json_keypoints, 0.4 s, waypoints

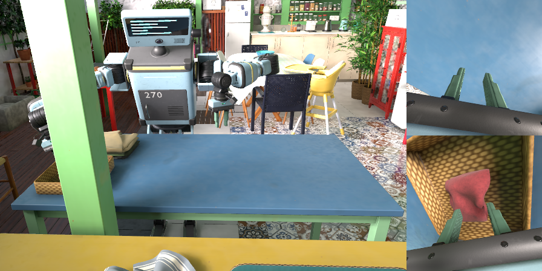R 611 -333 78, 2 37 -93, -2 -93 -37, 46. L 387 312 155, 0 1 -100, 42 -91 -1, 35. Base. Camera 1756 266 663, -92 -3 -38, -2 100 -2
{"right": {"points": [608.9, -377.8, 189.6, 611.8, -302.6, 90.5, 610.3, -363.9, 66.0]}, "left": {"points": [387.0, 311.6, 274.7, 398.5, 287.4, 154.5, 375.6, 337.1, 154.8]}, "base": [0.0, 0.0, 0.000]}

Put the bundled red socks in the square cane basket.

{"right": {"points": [628.2, -340.8, 272.2, 630.4, -285.5, 160.8, 628.3, -350.2, 148.1]}, "base": [0.0, 0.2, 0.000]}
